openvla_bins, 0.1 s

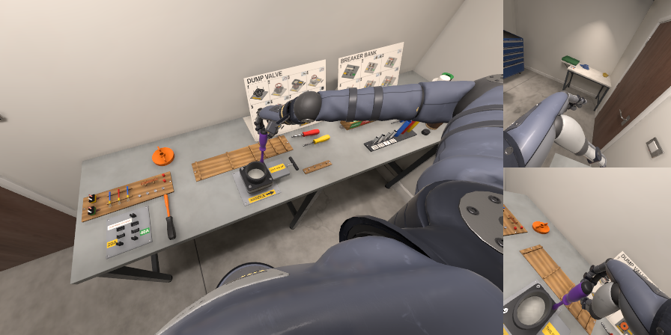R 48 -119 665, -8 48 87, -63 -70 33, 16, tips 10 32 123, 25 66 125, 6 60 124, -11 43 56, -22 42 51. L -506 -2 180, -65 -15 74, 63 -65 42, 96, tips 15 12 123, 21 -106 124, 4 -106 125, -13 -107 122, -28 -104 102. Base. Head -22 57. Camera 1614, 0 -54 -84

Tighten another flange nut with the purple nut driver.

128 127 127 128 127 127 3 129 128 129 128 128 128 128 128 128 128 128 128 128 128 128 128 128 128 128 128 128 255 128 128 128 128 128 128 128 128 128 128 128 128 128 128 128 128 128 128 128 128
